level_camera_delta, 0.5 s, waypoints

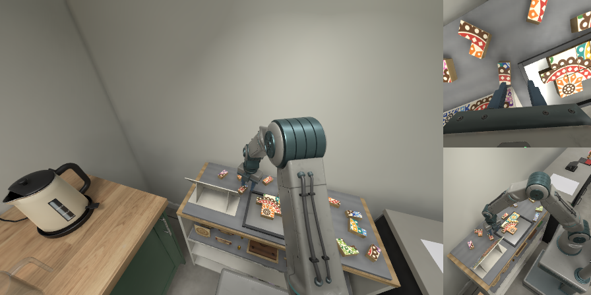R 133 663 520, 0 100 0, 80 -1 -60, 41. Base. Camera 1555, 0 62 78, 100 0 0

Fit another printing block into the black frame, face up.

R482515527501509500500 B500500500
